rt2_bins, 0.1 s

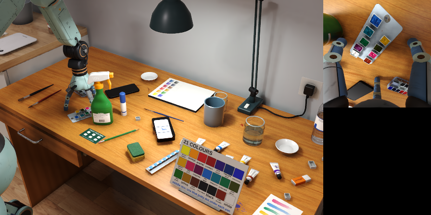R 441 -16 767, -3 -6 -100, 28 96 -6, 142, tips 0 -82 146, 71 41 147, -71 41 146. Base. Camera -443 -1009 1615, 68 47 -56, 56 -83 -1

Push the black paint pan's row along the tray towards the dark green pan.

0 127 126 128 128 128 128 0 128 128 128 128 128 128 128 128 128 128 128 128
